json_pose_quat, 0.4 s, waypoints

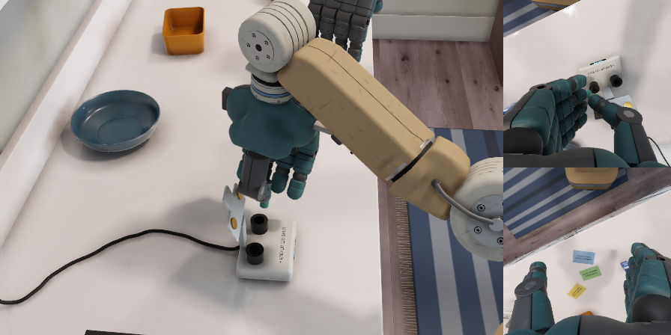R 677 -36 1085, 0 0 -100, 0 100 0, 156, tips 0 -96 181, 43 93 184, 14 93 184, -14 93 184, -43 93 184. L 630 361 1029, 9 0 -100, -11 99 -1, 1, tips 0 16 180, 43 -11 183, 14 -11 183, -14 -11 183, -43 -11 183. Camera 270 925 1691, 41 -60 -69, -85 -53 -4
{"right": {"position": [0.677, -0.036, 1.085], "rotation": [0.001, -0.001, -1.000, 0.001], "gripper": 0.156, "thumb": [0.000, -0.096, 0.181], "index": [0.043, 0.093, 0.184], "middle": [0.014, 0.093, 0.184], "ring": [-0.014, 0.093, 0.184], "little": [-0.043, 0.093, 0.184]}, "left": {"position": [0.630, 0.361, 1.029], "rotation": [0.043, -0.057, 0.997, -0.004], "gripper": 0.001, "thumb": [0.000, 0.016, 0.180], "index": [0.043, -0.011, 0.183], "middle": [0.014, -0.011, 0.183], "ring": [-0.014, -0.011, 0.183], "little": [-0.043, -0.011, 0.183]}}

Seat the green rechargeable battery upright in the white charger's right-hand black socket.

{"right": {"position": [0.677, -0.036, 1.086]}, "left": {"position": [0.629, 0.373, 1.021], "rotation": [0.045, -0.049, 0.998, -0.017], "gripper": 0.000, "thumb": [0.000, 0.010, 0.178], "index": [0.043, -0.010, 0.183], "middle": [0.014, -0.009, 0.182], "ring": [-0.014, -0.009, 0.182], "little": [-0.043, -0.010, 0.183]}}
